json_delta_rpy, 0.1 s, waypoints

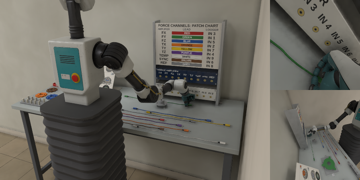R 612 -390 -3, 3 -20 -98, 100 -2 4, 0, tips 18 37 105, 19 52 107, 7 44 67, -9 40 59, -21 40 53. Base. Camera -928 -732 736, 84 41 -36, 42 -91 -5

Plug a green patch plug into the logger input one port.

{"arm": {"position": {"x": -1.2, "y": 1.6, "z": 11.7}, "rotation": {"roll": 0.0, "pitch": 0.2, "yaw": 0.0}, "thumb": {"thumb_x": 0.9, "thumb_y": 5.8, "thumb_z": -2.9}, "index": {"index_x": 1.0, "index_y": -6.1, "index_z": -3.4}, "middle": {"middle_x": 0.0, "middle_y": 0.0, "middle_z": -3.5}, "ring": {"ring_x": -0.5, "ring_y": 1.4, "ring_z": -2.2}, "little": {"little_x": 0.2, "little_y": 0.4, "little_z": -0.7}}, "base": {"forward": -0.1, "left": -0.2, "turn_left": 0.0}}
